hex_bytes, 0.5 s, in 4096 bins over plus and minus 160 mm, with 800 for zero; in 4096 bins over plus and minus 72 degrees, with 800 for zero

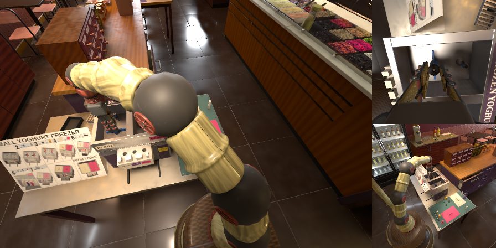R -341 613 431, 1 100 0, -18 1 98, 27. Base. Camera 887, 0 81 58, 100 0 0

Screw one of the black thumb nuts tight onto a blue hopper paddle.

7FF7F6804806808DA3FFE800800800
